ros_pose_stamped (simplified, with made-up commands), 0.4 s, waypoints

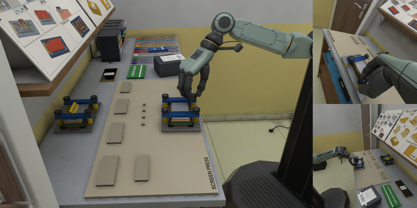R 461 -117 74, 2 1 -100, 98 18 2, 22, tips 20 36 149, 30 77 150, 9 77 150, -13 48 80. Base. Camera 853 602 504, -28 -82 -50, -94 34 -3
pose: {position: {x: 0.4607, y: -0.1171, z: 0.0739}, orientation: {x: 0.640, y: 0.768, z: 0.009, w: 0.005}}
gripper: {position: 0.0218}
thumb: {thumb_x: 0.0196, thumb_y: 0.0359, thumb_z: 0.1490}
index: {index_x: 0.0304, index_y: 0.0770, index_z: 0.1499}
middle: {middle_x: 0.0086, middle_y: 0.0766, middle_z: 0.1500}
ring: {ring_x: -0.0133, ring_y: 0.0482, ring_z: 0.0797}
base: {forward: 0.0000, left: 0.0000, turn_left: 0.000}

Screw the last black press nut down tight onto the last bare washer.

pose: {position: {x: 0.4606, y: -0.1168, z: 0.0741}, orientation: {x: 0.640, y: 0.768, z: 0.009, w: 0.005}}
gripper: {position: 0.0026}
thumb: {thumb_x: 0.0205, thumb_y: 0.0521, thumb_z: 0.1454}
index: {index_x: 0.0297, index_y: 0.0688, index_z: 0.1483}
middle: {middle_x: 0.0077, middle_y: 0.0678, middle_z: 0.1477}
ring: {ring_x: -0.0133, ring_y: 0.0482, ring_z: 0.0777}
base: {forward: 0.0001, left: 0.0000, turn_left: 0.000}
